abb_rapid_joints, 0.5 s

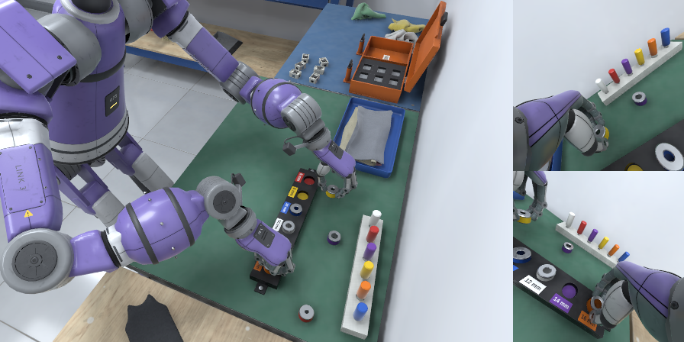R joints 69 45 -62 108 27 -71 59, 527 -157 36, 0 0 -100, 100 1 0, 22, tips 14 27 124, 23 64 125, 6 65 125, -10 44 55. L joints 62 16 -38 91 12 -80 38, 595 86 51, 0 0 -100, -100 -1 0, 22, tips 16 -29 124, 24 -65 125, 6 -67 125, -10 -43 56. Torso joints 437. Base. Camera 648 -516 731, -27 63 -73, 92 40 0
T_ROB_R: MoveAbsJ [68.9,45.0,-62.5,108.5,26.9,-71.4,59.2], vmax, fine, tool0;
T_ROB_R: g_MoveTo 22.2;
T_ROB_R: Set_thumb [13.6,27.3,124.0];
T_ROB_R: Set_index [23.1,64.0,125.0];
T_ROB_R: Set_middle [6.0,65.0,124.8];
T_ROB_R: Set_ring [-9.9,43.6,55.5];
T_ROB_L: MoveAbsJ [61.8,16.4,-37.9,90.9,12.5,-80.4,37.6], vmax, fine, tool0;
T_ROB_L: g_MoveTo 22.3;
T_ROB_L: Set_thumb [15.8,-28.8,124.3];
T_ROB_L: Set_index [23.9,-65.1,125.2];
T_ROB_L: Set_middle [6.1,-67.2,125.0];
T_ROB_L: Set_ring [-9.9,-42.8,55.8];
Set_torso [436.6];
Set_base [0.0,0.0,0.0];

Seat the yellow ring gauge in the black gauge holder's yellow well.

T_ROB_R: MoveAbsJ [68.6,44.8,-62.6,108.2,26.4,-71.0,59.4], vmax, fine, tool0;
T_ROB_R: g_MoveTo 7.6;
T_ROB_R: Set_thumb [16.6,41.2,120.0];
T_ROB_R: Set_index [21.7,56.3,123.2];
T_ROB_R: Set_middle [6.0,59.3,122.6];
T_ROB_R: Set_ring [-9.9,43.7,55.5];
T_ROB_L: MoveAbsJ [58.3,17.3,-38.5,98.7,10.7,-84.6,40.0], vmax, fine, tool0;
T_ROB_L: g_MoveTo 7.6;
T_ROB_L: Set_thumb [17.0,-41.7,121.0];
T_ROB_L: Set_index [22.9,-58.9,123.6];
T_ROB_L: Set_middle [5.7,-61.4,123.2];
T_ROB_L: Set_ring [-9.9,-42.3,55.9];
Set_base [0.0,0.2,0.0];
